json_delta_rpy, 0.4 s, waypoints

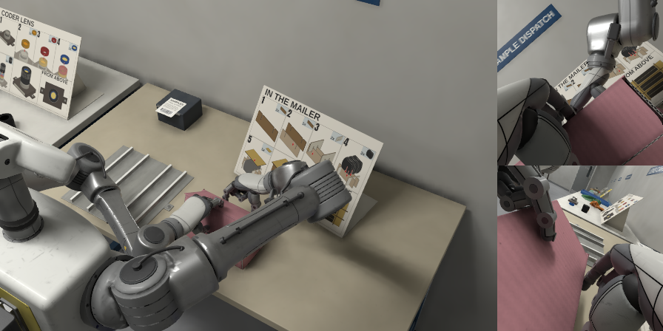R 625 -59 71, -17 22 -96, 9 97 21, 47, tips 12 8 134, 16 94 135, 7 47 80, -11 43 71. L 521 -49 126, 63 0 -78, -77 10 -63, 34, tips 13 -17 134, 16 -89 135, 6 -47 80, -11 -43 71. Base. Camera -270 -674 1257, 61 40 -68, 53 -85 -1

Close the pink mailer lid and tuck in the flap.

{"right": {"position": {"x": -1.1, "y": 0.6, "z": -0.4}, "rotation": {"roll": 0.1, "pitch": 0.2, "yaw": -0.2}, "grip": 0.43, "thumb": {"thumb_x": -0.1, "thumb_y": 1.9, "thumb_z": 0.1}, "index": {"index_x": 0.2, "index_y": -0.2, "index_z": 0.1}, "middle": {"middle_x": 0.0, "middle_y": 0.2, "middle_z": 0.2}, "ring": {"ring_x": 0.0, "ring_y": 0.2, "ring_z": -0.3}}, "left": {"position": {"x": 0.2, "y": -0.3, "z": -2.1}, "rotation": {"roll": 0.1, "pitch": 0.4, "yaw": -0.2}, "grip": 0.16, "thumb": {"thumb_x": 0.0, "thumb_y": -6.1, "thumb_z": -0.8}, "index": {"index_x": 1.3, "index_y": 11.7, "index_z": -1.0}, "middle": {"middle_x": 0.0, "middle_y": 0.1, "middle_z": -3.6}, "ring": {"ring_x": 0.0, "ring_y": -1.0, "ring_z": -3.4}}}
